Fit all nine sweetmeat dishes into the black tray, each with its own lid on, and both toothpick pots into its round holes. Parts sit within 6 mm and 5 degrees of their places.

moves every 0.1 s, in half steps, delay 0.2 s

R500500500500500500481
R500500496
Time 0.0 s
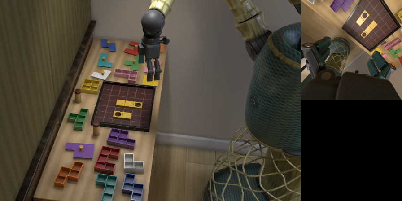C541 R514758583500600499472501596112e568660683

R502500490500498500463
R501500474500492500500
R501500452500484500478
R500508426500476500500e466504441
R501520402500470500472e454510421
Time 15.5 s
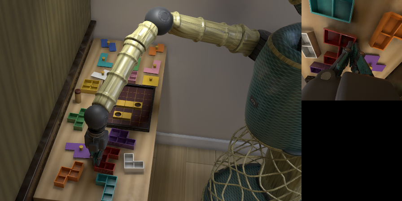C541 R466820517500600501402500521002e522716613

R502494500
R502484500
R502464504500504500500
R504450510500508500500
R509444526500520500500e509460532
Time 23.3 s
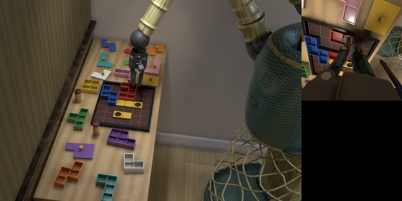C541 R504808632499600500599501488015e568652662

R502506572500502500500e511506548
R502512560502502500500e505508534
R499514544502502500500
R499512524
R500508510
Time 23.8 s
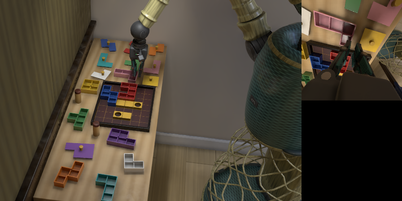C541 R505809650500600499599500486015e571654676

R500504502
hold
hold
hold
hold
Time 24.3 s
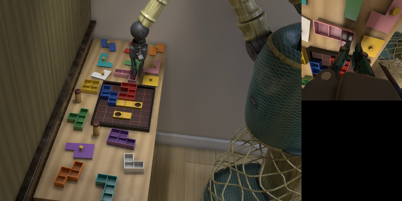C541 R505812655500600500599500485015e571655678

R500508502
R498520504
R498528506
R498530504
R500524502
R500518500
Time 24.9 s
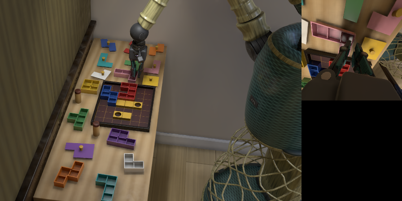C541 R505816656501600500599499485015e568657677

R500510498
hold
hold
R502498500500500502485
hold
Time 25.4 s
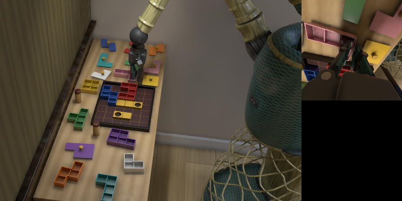C541 R504820656500600500599500485015e565659676

hold
R500500500
hold
hold
R500492500
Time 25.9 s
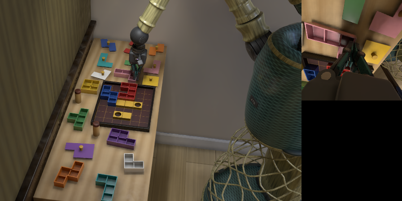C541 R504820656500600500599500485002e565659676

R500484498e512494510
R500466496500494500500e522488515
R496452492500486500500e530482517
R488446482500472500500e529488523
R481452472502458500500e519498530
R475468467502444500500
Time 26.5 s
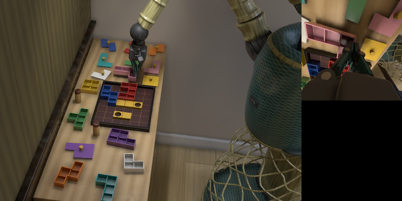C541 R504814655500600499600500490002e569656679

R469486461500434500500
R467496457500430500500e475538533
R469498455500430500500
R469498457498428500500
R469498457498428500500e469542525
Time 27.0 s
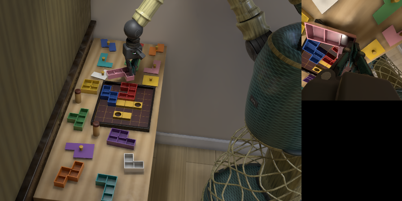C541 R496806646500600500590500543002e569661687

R467500457500430500500e467544521
R467500455500430500500e466542515
R469498455498428500500e468540511
R469498457498428502500e468540507
R469498457498428502500e468538501
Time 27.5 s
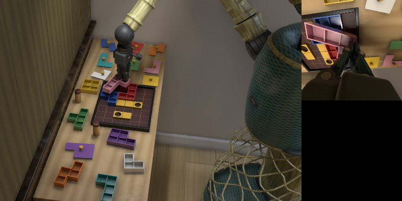C541 R487806634501600500542499591002e560672692

R469500455500430500500e468538497
R467500455500430500500e466538495
R469498455498428500500e468536493
R469498457498428500500e470534489
R469498457500428502500e470534485
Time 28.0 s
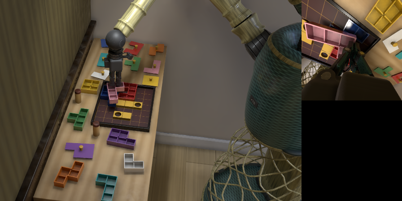C541 R478806623501600500476500597002e551683692

R469498455500428502500
R469498455498430500500
R469500457498430500500
R469502459500432500500e471534481
R473506463500440500500
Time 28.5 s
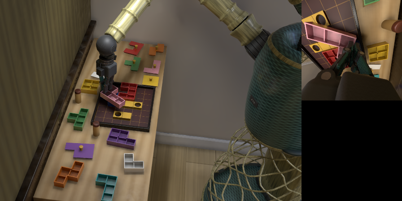C541 R469806612500600501424500565002e542691687

R481510470498452500500
R488510482498470500500
R494508490500486500500
R498504496500494502500
hold
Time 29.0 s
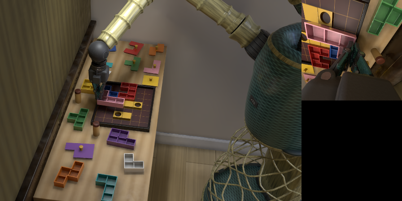C541 R462808603500600500401500514002e535699682

hold
R502500500
hold
hold
hold
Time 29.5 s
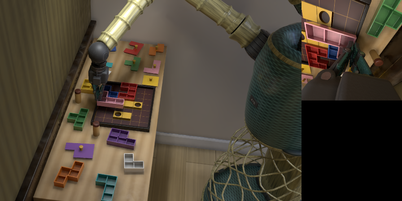C541 R461809602499600500401499511002e535699682

hold
R500498500
hold
R500498500
R500498500
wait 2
R500500500500500498500
R500504502
R500508502
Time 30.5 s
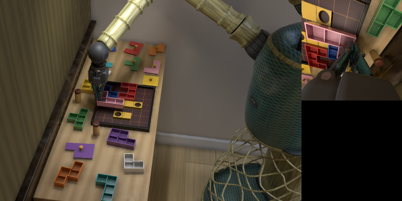C541 R461809602499600500401499511002e535699682

R500510502
R500508500
R502508500
R502508500
R504508502
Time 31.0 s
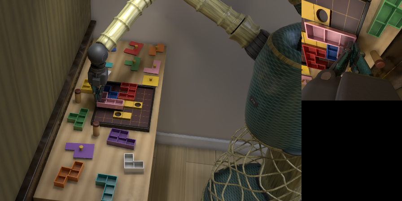C541 R461812603500600500401500511002e534700681

R504508502
R502508502
R500508500e496512506
R500508498e496510504
R500508500
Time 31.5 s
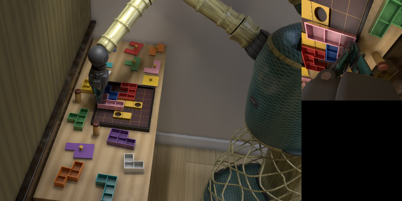C541 R461814603500600500401500511002e534701681

R500508500
R502508498
R502508498
R500506500
R500504500
